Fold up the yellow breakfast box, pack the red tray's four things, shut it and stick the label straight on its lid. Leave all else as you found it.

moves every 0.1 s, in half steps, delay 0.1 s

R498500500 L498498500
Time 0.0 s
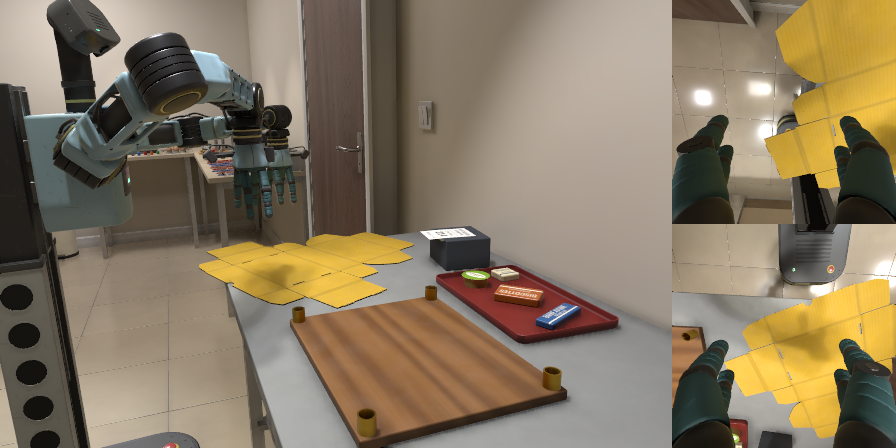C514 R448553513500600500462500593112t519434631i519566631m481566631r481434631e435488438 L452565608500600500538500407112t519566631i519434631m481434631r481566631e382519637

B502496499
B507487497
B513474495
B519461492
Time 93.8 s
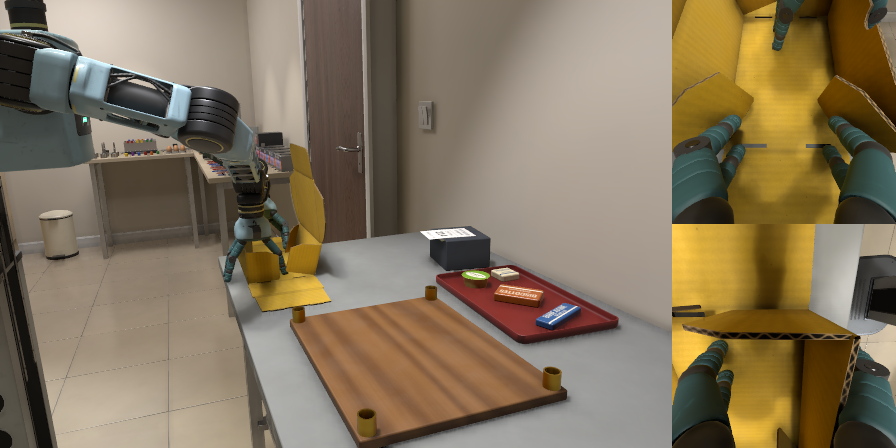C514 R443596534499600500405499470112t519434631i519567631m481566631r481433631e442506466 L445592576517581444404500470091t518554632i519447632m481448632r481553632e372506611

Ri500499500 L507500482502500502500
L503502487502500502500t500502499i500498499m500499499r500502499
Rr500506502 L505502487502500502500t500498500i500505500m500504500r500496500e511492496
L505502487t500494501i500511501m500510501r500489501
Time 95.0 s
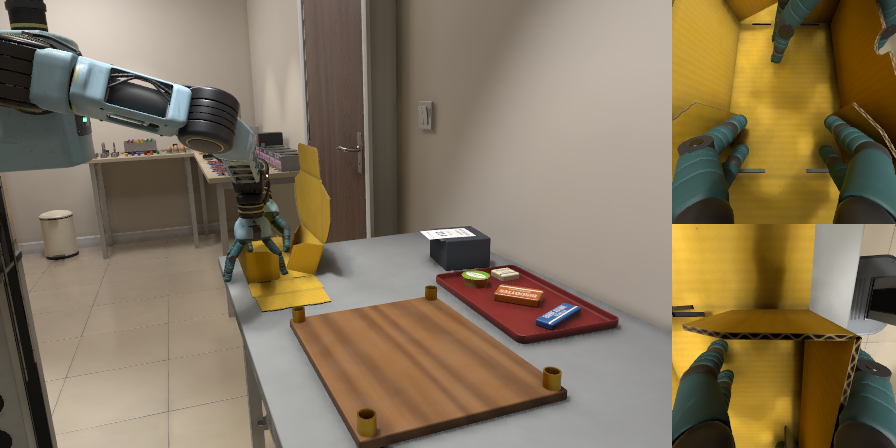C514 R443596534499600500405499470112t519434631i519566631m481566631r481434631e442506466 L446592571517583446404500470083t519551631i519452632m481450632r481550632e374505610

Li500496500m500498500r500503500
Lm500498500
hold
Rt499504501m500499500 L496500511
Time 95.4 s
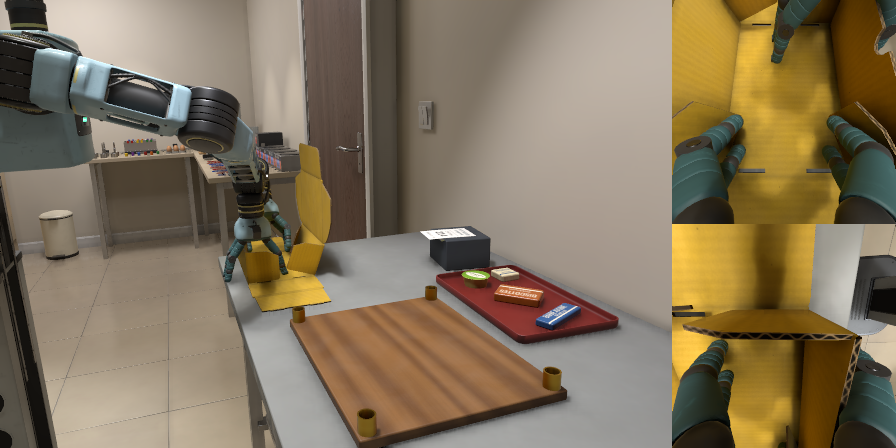C514 R443596534499600500405499470112t519434631i519566631m481566631r481434631e442506466 L446592571517583446404500470087t519553632i519449632m481448632r481553632e374505610

L490500531
L485498548t500501500
Rr500506502 L482498561i500498499
L478494574506500501500
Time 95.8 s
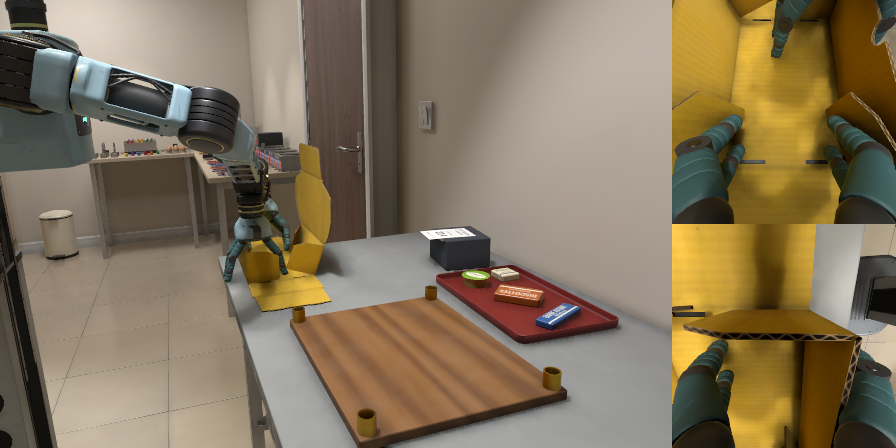C514 R443596534499600500405499470112t519434631i519566631m481566631r481434631e442506466 L445592575517583446404500470088t519553632i519448632m481447632r481553632e371505611

L473488589513500503500
Rt499504502 L476486582515500505500m500499500e479474518
L483488557e490478512
Lt500502499i500498499m500498499r500502499
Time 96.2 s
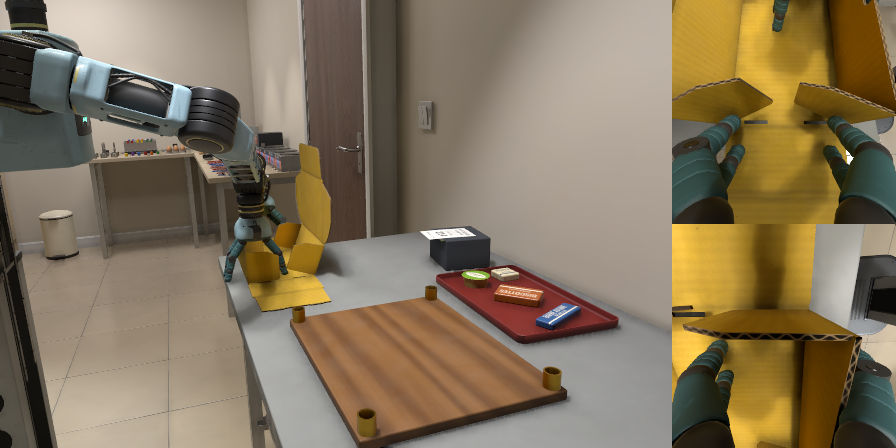C514 R443596534499600500405499470112t519434631i519566631m481566631r481434631e442506466 L441590588516586451405500470090t519553632i519447631m481447632r481553632e368502614

Li500498500
hold
Lm500499500
hold
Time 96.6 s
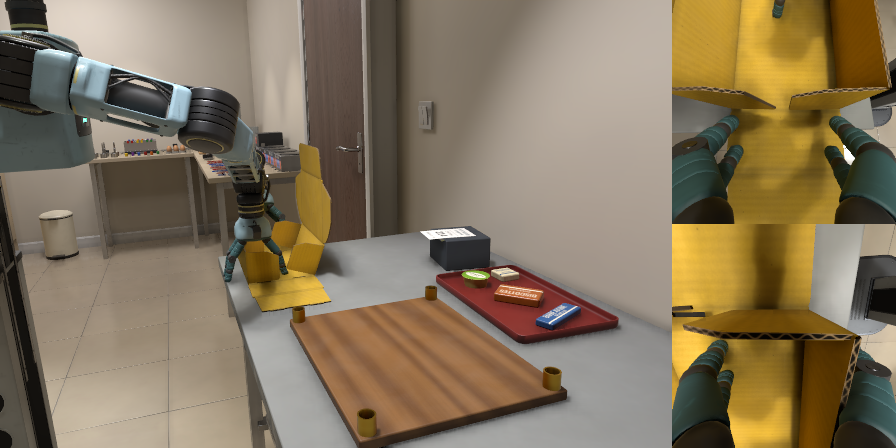C514 R443596534499600500405499470112t519434631i519566631m481566631r481434631e442506466 L440590590515587452404500470094t519555631i519445631m481445631r481555631e368501614

hold
hold
Rm500501500 L500500498
hold
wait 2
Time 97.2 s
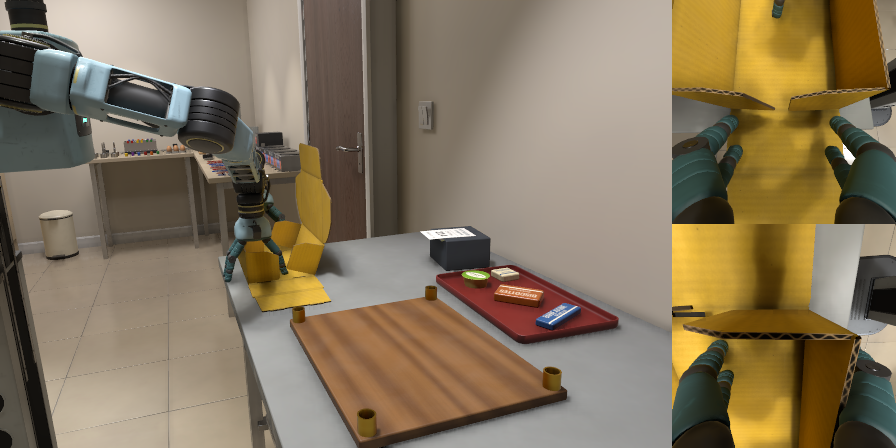C514 R443596534499600500405499470112t519434631i519566631m481567631r481434631e442506466 L440590590515587452404500470094t519555631i519445631m481445631r481555631e368501615

L498458509500502500500t500492500i500507500m500507500r500492500
Rm500499500 L495418517504510499500t500487500i500512500m500512500r500487500
L500404512513540493500t500487500m500512500r500487500
L505418497524572487500t500488500i500511500m500512500r500488500e518456500
Rr500506503 L512444479533600483500t500488500i500511500m500512500r500488500e540464486
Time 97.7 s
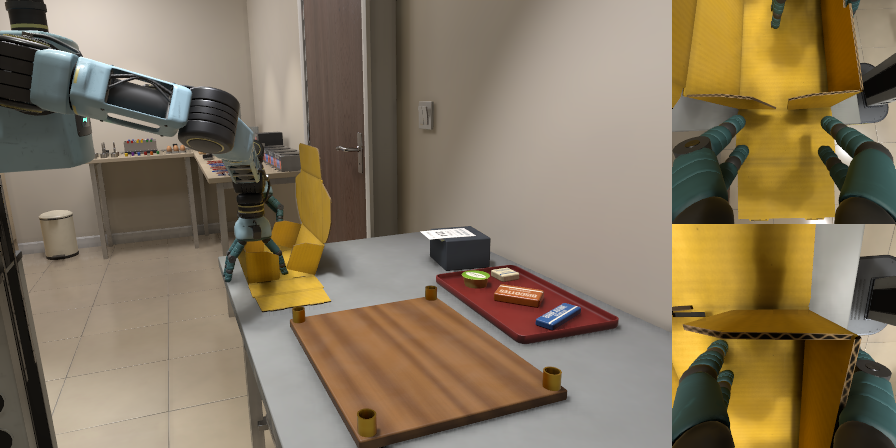C514 R443596534499600500405499470112t519434631i519566631m481566631r481434631e442506466 L439579592512588454402503480071t519543631i519455631m481455631r481544631e366496617

L516464470539616482500t500488500i500512500m500512500r500488500e552468477
L516476466541622481500t500488500i500512500m500512500r500488500e556472472
Rt498504501 L515480464543624479500t500495500i500512500m500512500r500489500e554470473
L517482464541624479500t500495500i500506500m500505500r500495500
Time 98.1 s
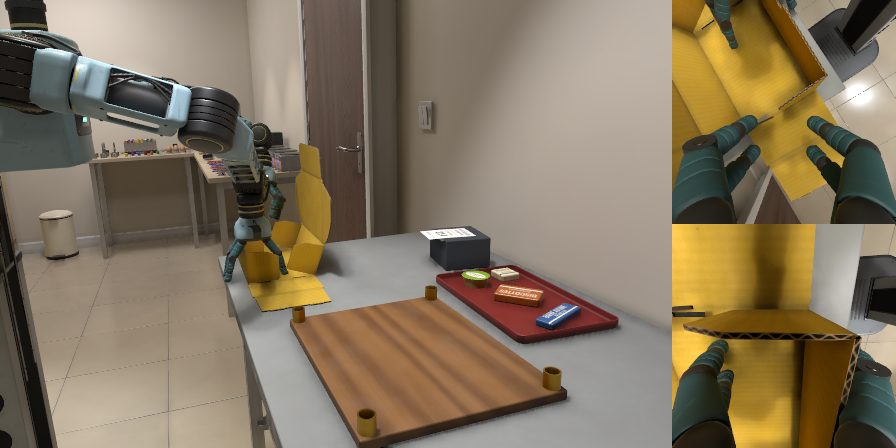C514 R443596534499600500405499470112t519434631i519566631m481566631r481434631e442506466 L441574588498595470409511539044t519528631i519468631m481469631r481530631e373491613

Rm500499501 L515486462541620479500t500496500i500505500m500505500r500495500
L514496460537610482500t500497499i500504499m500504499r500496499
L514508460532594485500t500491498i500515496m500516496r500485496
Rt499503502 L512512471522564489500t500497500i500506499m500506499r500495499
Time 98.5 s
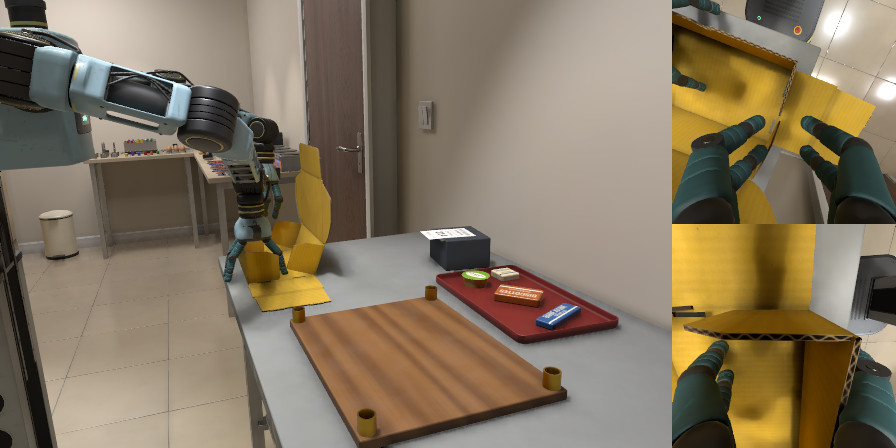C514 R443596534499600500405499470112t518434631i519566631m481566631r481434631e442506466 L443572583497600493451505587033t519524631i519474631m481475631r481524631e379488610

Rr500507502 Lt500492498i500513496m500513496r500488496
Lt500504501i500495502m500494502r500506502
Lm500493502
hold
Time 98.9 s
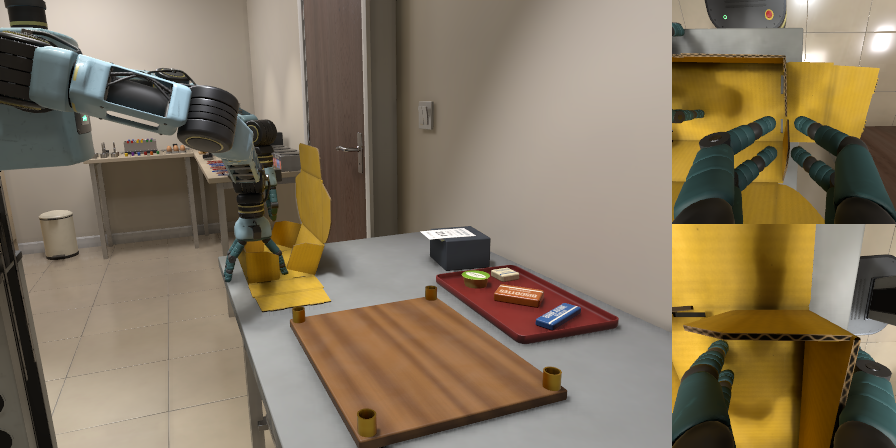C514 R443596534499600500405499470112t518434631i519566631m481566632r481434631e442506466 L444573580500600500470500595021t519520630i519482630m481483630r481517629e381488608

Rm500500499
Rt500503501 L502504500i500498500
Rm500501499 L502524500501500494500e500500500
Rr500506502 L502546502504500489500
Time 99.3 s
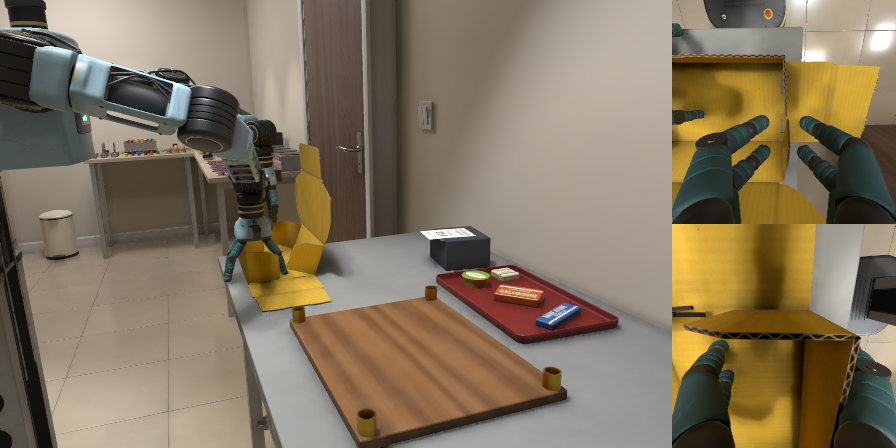C514 R443596534499600500405499470112t518434631i519566631m481565631r481434631e441506467 L444574580500600500470500596031t519524631i519476631m481477631r481523631e381488608

L502564502505500485500
L502570502505500483500
L502570502
L502564500
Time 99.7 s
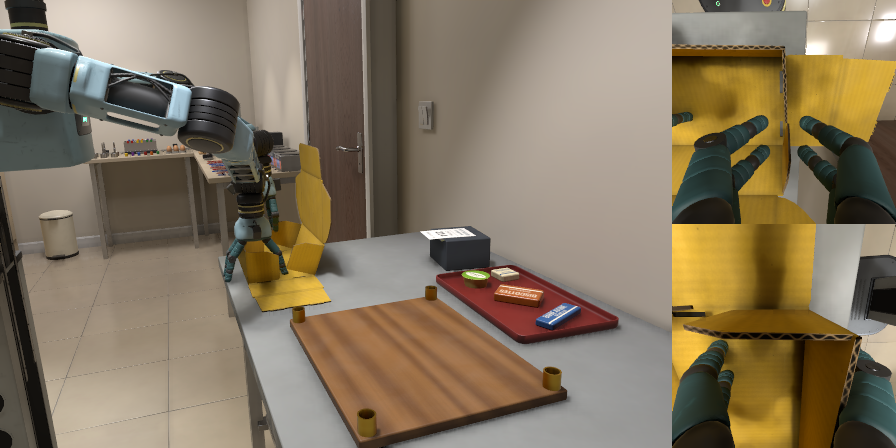C514 R443596534499600500405499470112t519434631i519566631m481566631r481434631e442506466 L445583581508600503470500595031t519524631i519476631m481476631r481523631e381491608

L502546500
hold
Rt500503500
Rm500500501
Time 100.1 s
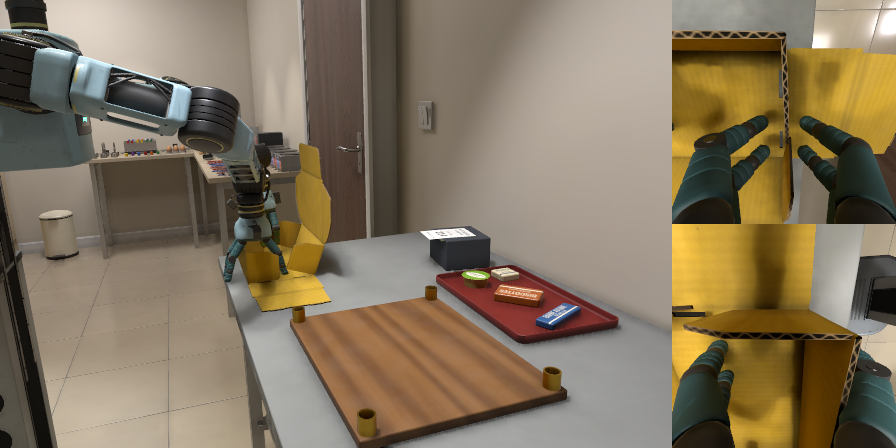C514 R443596534499600500405499470112t519434631i519566631m481566631r481434631e442506466 L445589581510599503470500596031t519524631i519476631m481476631r481523631e381494607

L500502500
hold
Rt499503502 Lm500506500r500494500
Lm500507499r500493499
Rm500499500 Lm500508499r500493499
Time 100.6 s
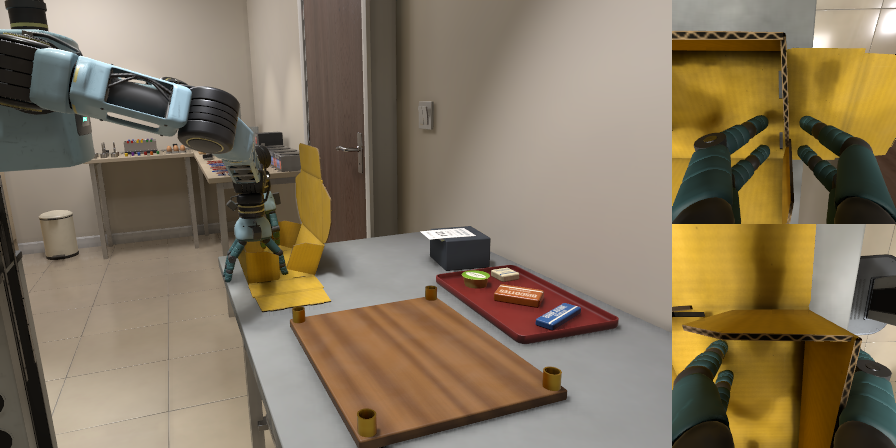C514 R443596534499600500405499470112t519434630i519566631m481567631r481434631e442506466 L445590581510599503470500596031t519524631i519476631m481479631r481521631e381494607

Rr500507503 Lm500508499r500493499
Lm500507499r500493499
Lm500507499r500493499
Lm500507499r500493499
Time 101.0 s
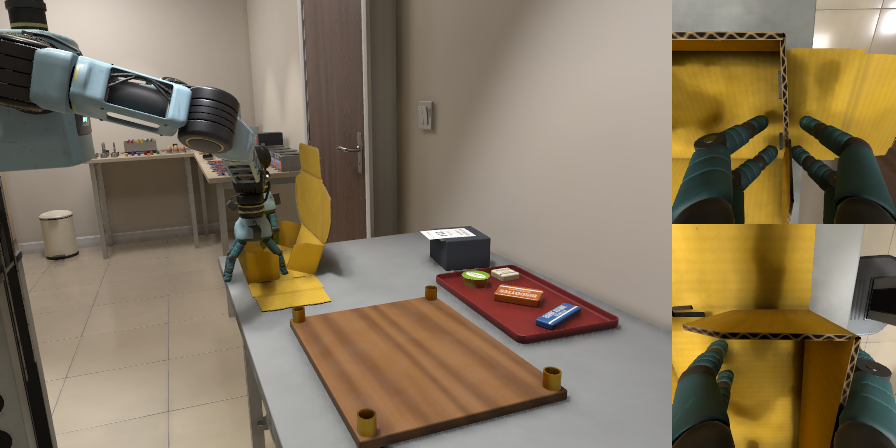C514 R443596534499600500405499470112t519434631i519566631m481566631r481434631e442506466 L445590581510599503470500596031t519524631i519476631m481487630r481513630e381494607

Lm500507498r500493498
Lm500507498r500493498
Lm500508498r500493498
Lr500493498
Lm500508497r500493498
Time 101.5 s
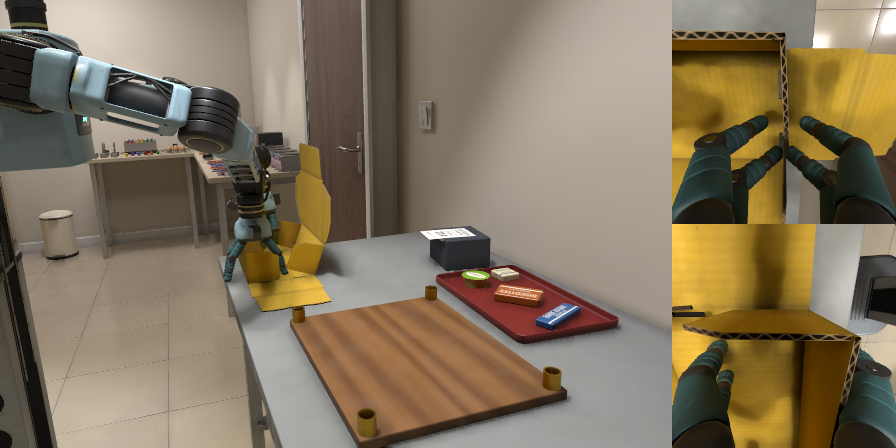C514 R443596534499600500405499470112t519434631i519566631m481566631r481434631e442506466 L445590581510599503470500596031t519524631i519476631m481493630r481508630e381494607

Rr500507503 Lm500510495r500492497
Lr500490496
Rt499504502i500499501 Lm500510495r500490495
L500504500
L496512499499500506500
L491520498497500513500
L489528496495500517500
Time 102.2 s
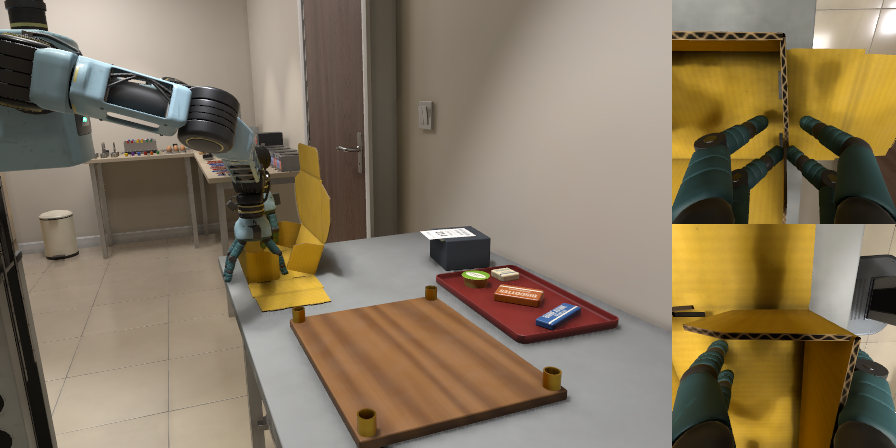C514 R443596534499600500405499470112t518434631i519566632m481566631r481434631e442506466 L444590581509600503470500596031t519524631i519476631m481494629r481508630e382495607

L491530496495500517500
Ri500500499m500500499 L493526495
L495516497497500507500
L498508498
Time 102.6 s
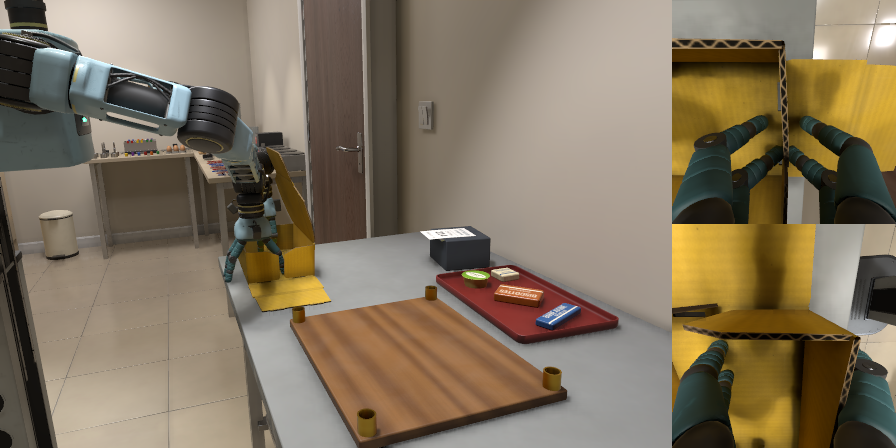C514 R443596534499600500405499470112t518434631i519565631m481566631r481434631e442506466 L443594580501600501470500596031t519524631i519476631m481494629r481508630e384498604

hold
Rt500504501r500507502
hold
Lt500492500i500506500m500505497r500493497
Rm500500501 Lt500491501i500507500m500508497r500491497
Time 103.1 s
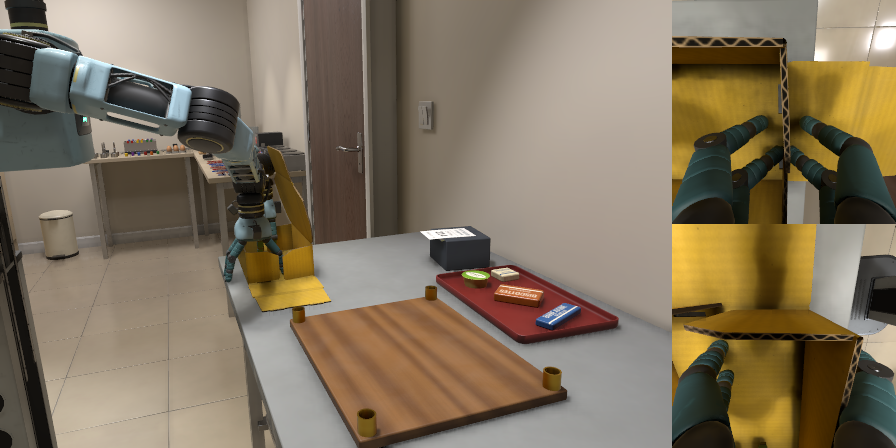C514 R443596534499600500405499470112t519434631i519566631m481566630r481434631e442506466 L443595580500600500471500596029t519522631i519477631m481494629r481508630e384498604

Ri500501500 Lt500490500i500507499m500510495r500491496
Rm500500501 Lt500489499i500508499r500490496
Ri500500501 Lt500489498i500508499r500490495
Rt499503502 Li500507499
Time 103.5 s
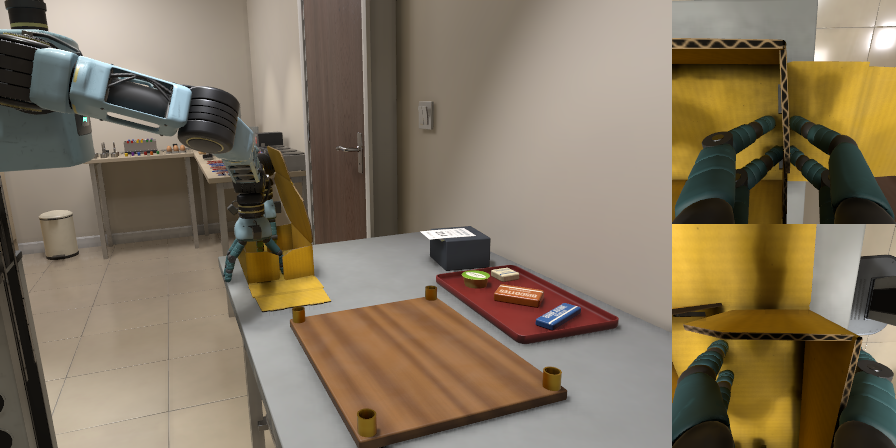C514 R443596534499600500405499470112t519434631i519567631m481567631r481434631e442506466 L443595580500600500471500596006t519508630i519486630m481494629r481508630e384498604

Li500507499
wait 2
Lt500497499m500506497r500492497
Rt500504501m500499500 Lt500495498m500509496r500491497
Ri500499500 Lt500494497m500510495r500491496
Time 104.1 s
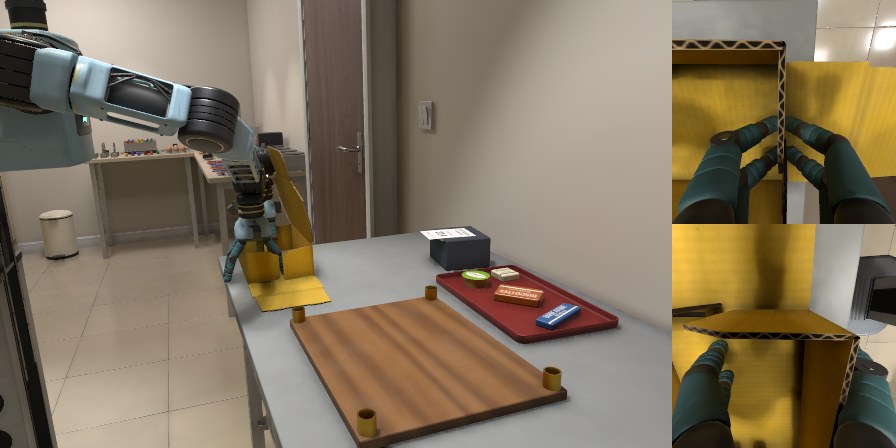C514 R443596534499600500405499470112t518434631i519566631m481566631r481434631e442506466 L443595580500600500471500596000t519506630i519490630m481493629r481508630e384498604

Lt500493496r500490495
Lt500492496
hold
Rr500507503
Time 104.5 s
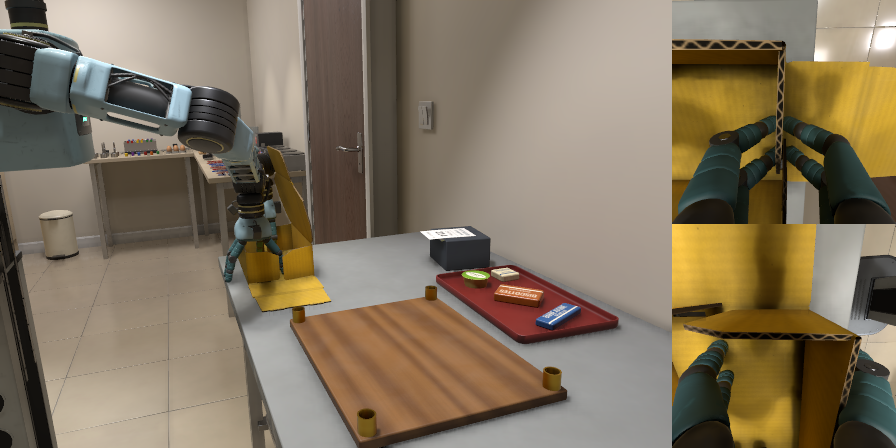C514 R443596534499600500405499470112t519434631i519566631m481566631r481434631e442506466 L443595580500600500471500596000t519503629i519488631m481493629r481508629e383498605

hold
hold
Rm500501500 L502510500
Ri500500499 L502516500
L502524500
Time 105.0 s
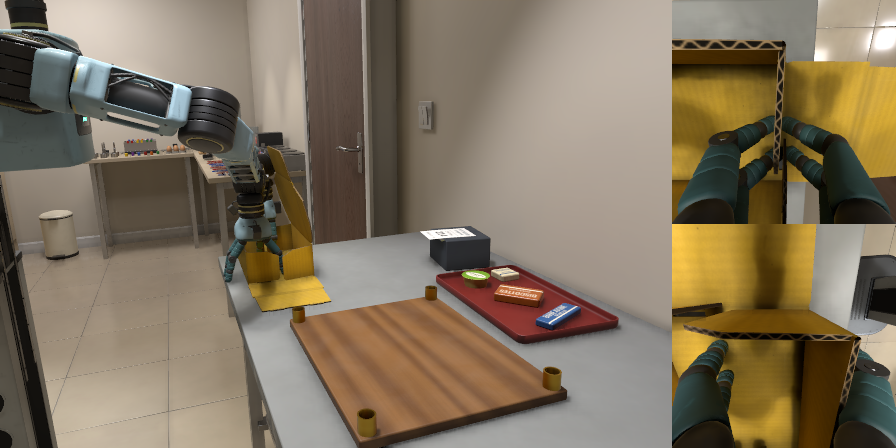C514 R443596534499600500405499470112t519434631i519565631m481566631r481434631e442506466 L443595580500600500471500596000t519503629i519488631m481494629r481508629e384498604

L502528502t500502501
Ri500501500 L502528502t500503501i500503499
Lt500504502r500491497
Lt500501501
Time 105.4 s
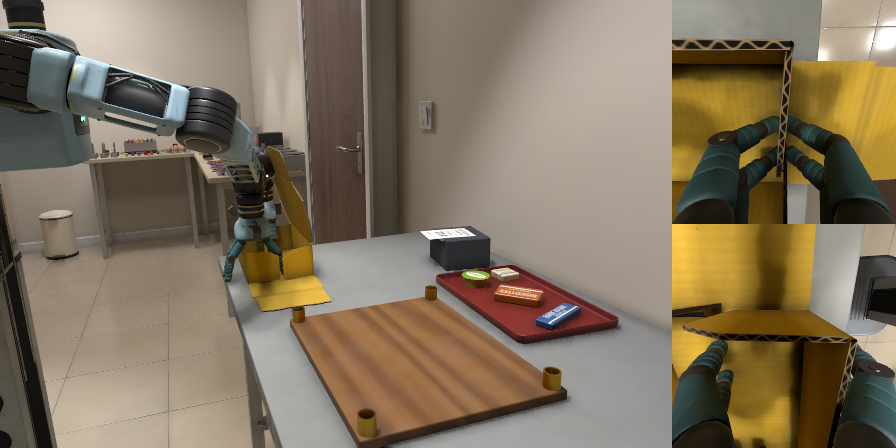C514 R443596534499600500405499469112t519433631i519566631m481567631r481433631e441506467 L443596579500600500470500595000t519505629i519490629m481494628r481508629e384499604

Lt500500501
Lt500499501
hold
Rt500501500r500501500
Lt500499499
Lt500498498
Rt500502501
Lt500497498i500501500
Lt500496498r500495499
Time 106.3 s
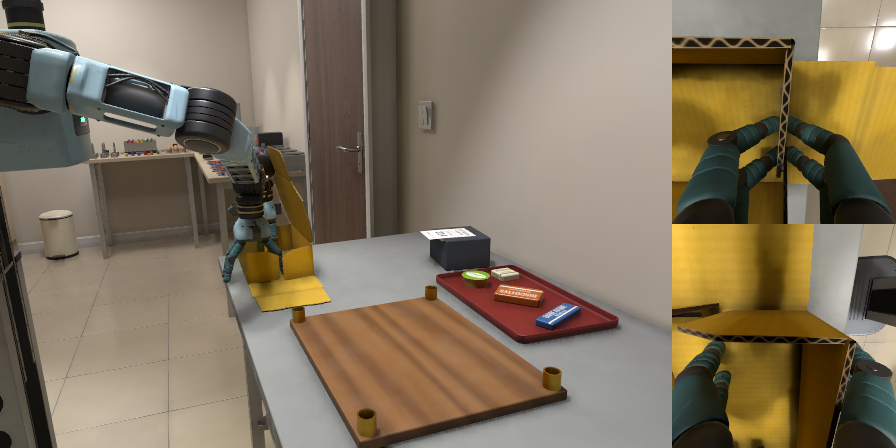C514 R443596534498600500405498469112t519431630i519566631m481567631r481431630e441507466 L443596579501600500470500596000t519505629i519489629m481494629r481508629e384499604

Lt500495498r500495498
Rt500503502r500504502
Rt500504502
R504506497t500509502i500493500m500493500r500510502 L501524504501500504500t500499501
R504472497t500515501i500487500m500487500r500515501 L503524505498500513500t500498501r500497499
R505430495i500488500r500515501 L505522505495500524500
R505390493497504507500t500513501i500488500m500489500r500514501 L505522505490498531500t500497501i500501500m500506498
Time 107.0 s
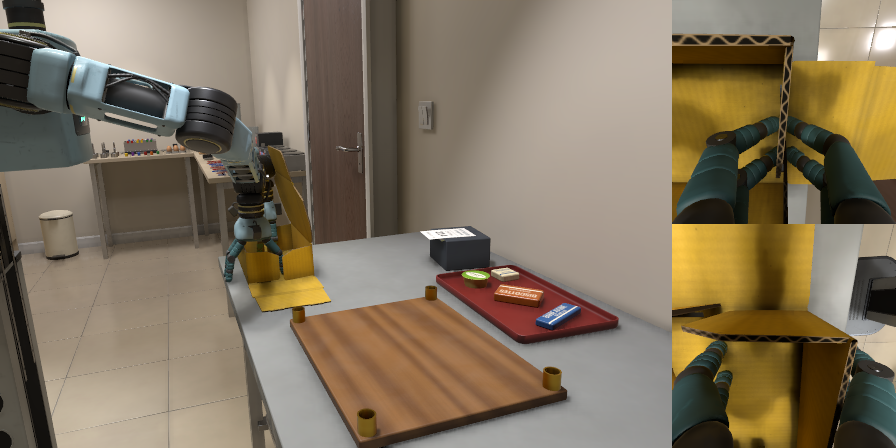C514 R443595533497600499405497469101t519441631i519558631m481558632r481440631e442505465 L443596579498600500471500596000t519504630i519489629m481494628r481508628e385500602

R508374490499512504500t500512500i500488500m500489500r500512500 L505520505489498535500t500497500
R521398475499540504500t500512497i500488496m500489498r500512497e525446452 L503520505490500531500t500496498
R534434458499574504500t500511491i500502500m500503500r500512492e522460436 L501522504492500522500
R548470443501600504500t500516483m500505500r500515485e518478429
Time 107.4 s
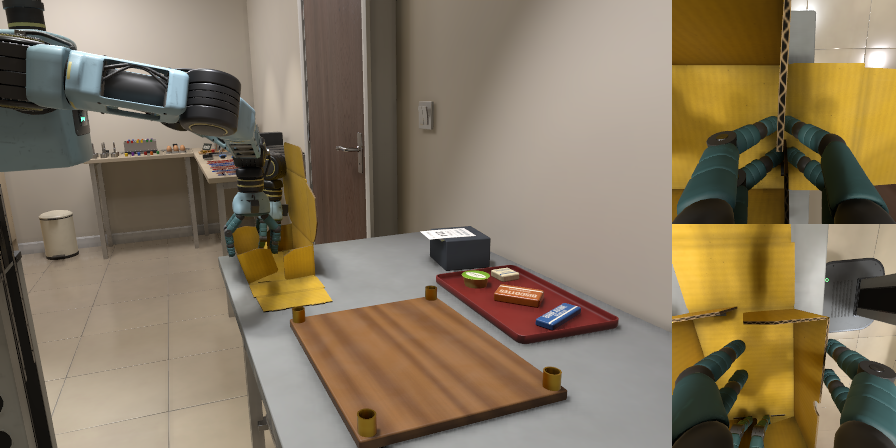C514 R444578531495600500402496479072t519457630i519545630m481547631r481455630e446497458 L444595580483598495470500596000t519502630i519489629m481494627r481509627e389503597

R550492435501616504500t500512488i500497500m500497500r500513489e513490424 L498524502498500509500
R552504432501620504500t500503504i500482498m500483500r500507504e509496423
R552508432501622504500t500495505i500495501m500496500r500498501e505500423
R552512432501622504500t500503494i500489487m500492490r500502494e501502426
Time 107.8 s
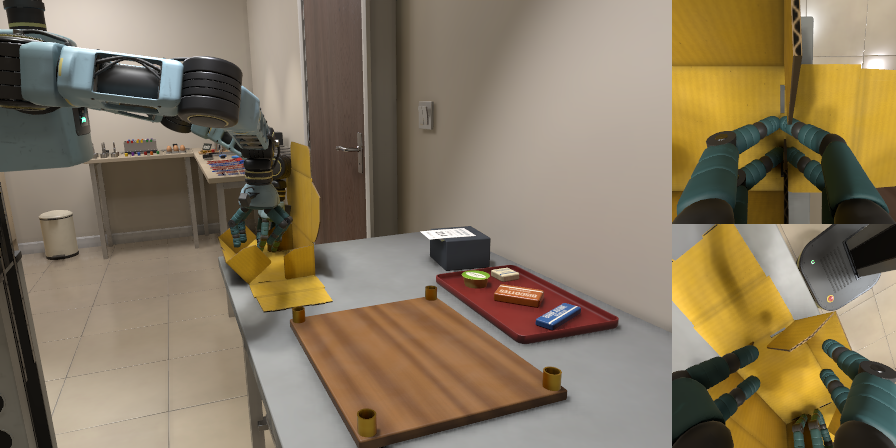C514 R451575521495600504407494537057t519467622i519540630m481542631r481467623e448495447 L444595580481598494470500595000t519502629i519488629m481494627r481509627e390504596

R553512430501622504500t500501493i500489483m500487482r500500493e499498427
R556518423501614504500t500502494m500486483r500502494 Le507510486
R559526419501600504500t500503496i500498493m500497492r500504494
R559536417501572504500i500498496m500497495
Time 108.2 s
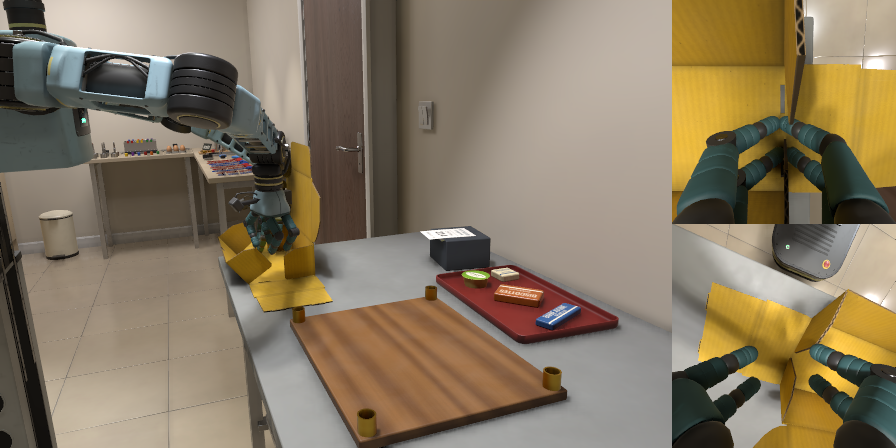C514 R459577510496600508447492585045t519468616i519529615m481530616r481468616e448495435 L444595580481598494470500596000t519502629i519488629m481494627r481509627e390503596

R555544417500544502500t500504498i500496498m500497499r500505498
R551554418t500501499i500498498m500497497r500501499
R546560423t500503498i500495498m500495498r500505498
R536566438t500499499i500501499m500500498r500499499
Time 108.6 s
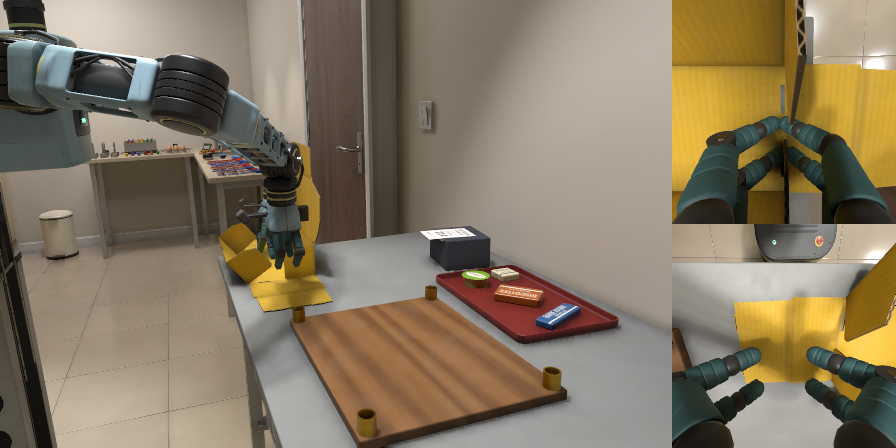C514 R467584497497600509470491595038t519473613i519527613m481528614r481473613e445498426 L444595579481598494470500596000t519502629i519488629m481494627r481509627e390503596

R526568456t500499500r500499500
R515562474
R509552486m500501500
hold
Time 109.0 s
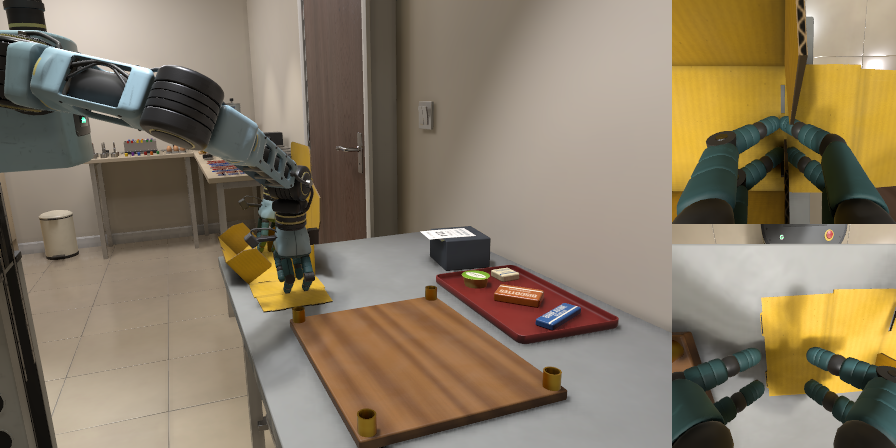C514 R471593490497600509470491595039t519472612i519528612m481528612r481472612e444502425 L444595579481598494470500595000t519502629i519488629m481494627r481509627e390503596

R504518497
R502508502
hold
hold
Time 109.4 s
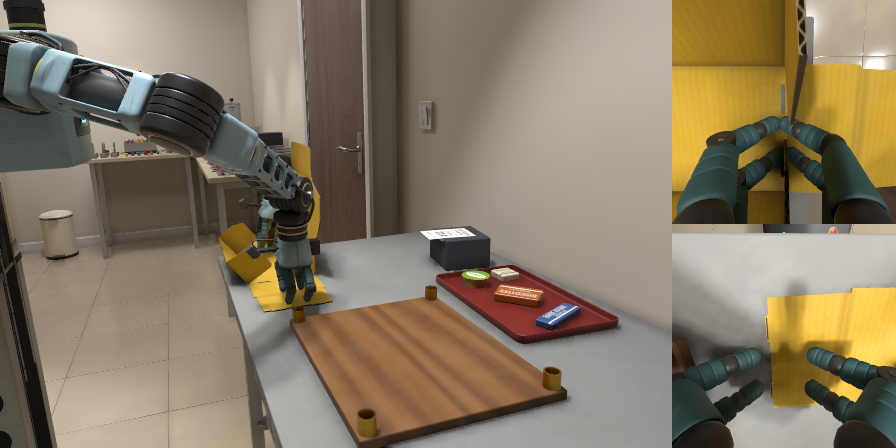C514 R471596489497600509470491595039t519472612i519528612m481528612r481472612e444503425 L444595579481598494470500596000t519502629i519488629m481494627r481509627e390503596

hold
hold
hold
R503502504
R505502505
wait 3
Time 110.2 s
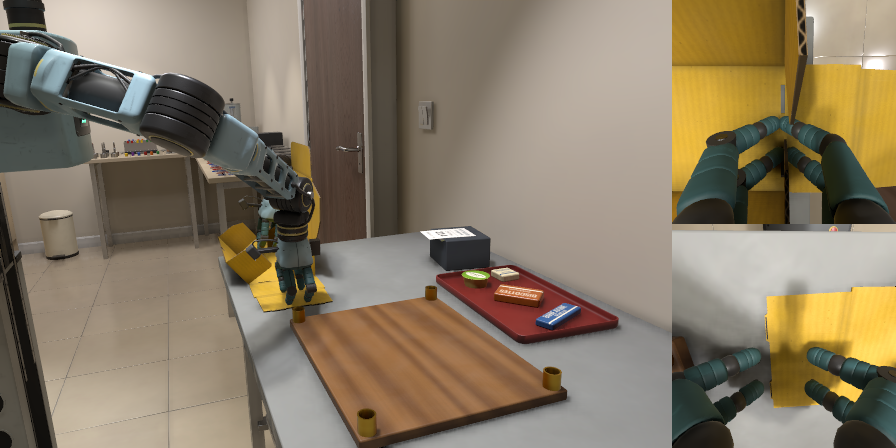C514 R471596489498600509470491595039t519472612i519528612m481528612r481472612e444503426 L444595579481598494470500596000t519502629i519488629m481495627r481509627e390503596

hold
R497470505t500488511i500513514m500513514r500486514 L497522505t500501500i500501500m500503500r500498500
R491440508t500477519i500524519m500524519r500475519e502466481 L499520504t500501500i500501500m500499500r500499500
R484412511498494498500t500464516i500536516m500536516r500464516e503452477 L499518504t500502500i500498500m500498500r500502500
R477404517497486496500e505450483 L499516504t500504500i500495500m500496501r500505501
